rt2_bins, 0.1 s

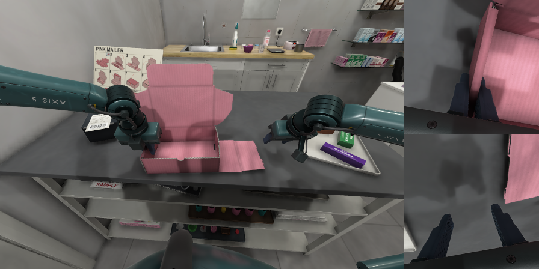R 471 -315 52, 53 -5 -84, 10 99 1, 55. L 483 120 41, 25 -4 -97, -11 -99 2, 9. Camera 114 -11 393, 77 -10 -63, -12 -99 0

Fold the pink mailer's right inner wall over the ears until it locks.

0 128 131 120 128 128 128 128 128 128 128 124 128 128 255
